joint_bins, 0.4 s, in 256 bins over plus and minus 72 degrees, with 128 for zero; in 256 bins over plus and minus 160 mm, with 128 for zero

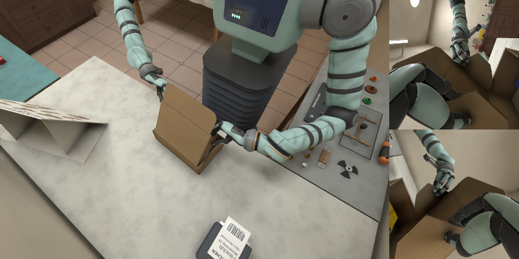R joints 37 70 -62 119 0 12 27, 409 -110 168, 51 51 -69, -4 82 58, 0, tips 11 37 101, 18 45 103, 4 49 104. L joints 14 34 -17 110 113 -60 -69, 421 91 163, 45 -57 -69, 14 81 -57, 3, tips 12 -19 104, 18 -34 102, 4 -35 104. Torso joints 306. Base. Camera 660 216 684, -39 -31 -87, -59 80 -2

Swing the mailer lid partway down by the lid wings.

107 120 140 127 111 133 100 0 128 128 128 128 128 128 128 128 128 115 119 132 128 132 122 88 0 128 125 127 128 130 127 128 129 128 128 128 128 128
